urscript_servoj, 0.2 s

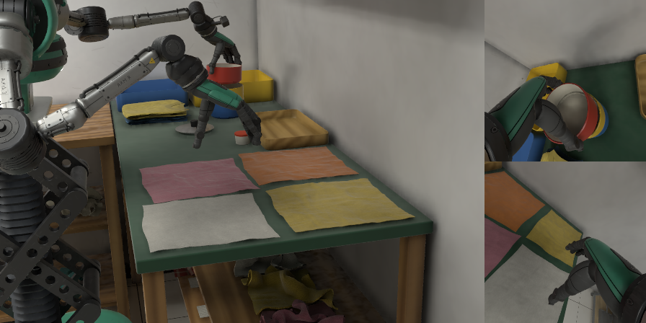R joints -1 46 16 124 45 -82 15, 442 -362 170, 0 0 -100, 100 0 0, 96, tips 15 -12 123, 21 106 124, 4 106 125, -13 107 122, -28 104 102. L joints 58 58 -45 70 44 -67 44, 607 516 159, 0 -1 -100, -80 -60 0, 96, tips 15 22 118, 21 -110 122, 4 -109 123, -12 -105 122, -28 -104 102. Torso joints 284. Base. Camera 227 -1599 533, 19 93 -31, 98 -21 -4
servoj([-0.0118, 0.8108, 0.2721, 2.1603, 0.7800, -1.4314, 0.2544]) # right
rq_move(0) # right
set_thumb([0.015, -0.012, 0.123]) # right
set_index([0.021, 0.106, 0.124]) # right
set_middle([0.004, 0.106, 0.125]) # right
set_ring([-0.013, 0.107, 0.122]) # right
set_little([-0.028, 0.104, 0.102]) # right
servoj([1.0151, 1.0154, -0.7896, 1.2150, 0.7712, -1.1621, 0.7690]) # left
rq_move(0) # left
set_thumb([0.015, 0.022, 0.118]) # left
set_index([0.021, -0.110, 0.122]) # left
set_middle([0.004, -0.109, 0.123]) # left
set_ring([-0.012, -0.105, 0.122]) # left
set_little([-0.028, -0.104, 0.102]) # left
set_torso([0.284])
set_base([0.000, 0.000, 0.0000])

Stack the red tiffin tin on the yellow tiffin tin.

servoj([-0.0127, 0.8108, 0.2730, 2.1606, 0.7803, -1.4311, 0.2540]) # right
servoj([1.0121, 1.0172, -0.7896, 1.2212, 0.7672, -1.1594, 0.7752]) # left
set_thumb([0.013, 0.017, 0.119]) # left
set_index([0.020, -0.100, 0.125]) # left
set_middle([0.005, -0.106, 0.124]) # left
set_ring([-0.012, -0.102, 0.123]) # left
set_base([0.000, 0.000, 0.0001])
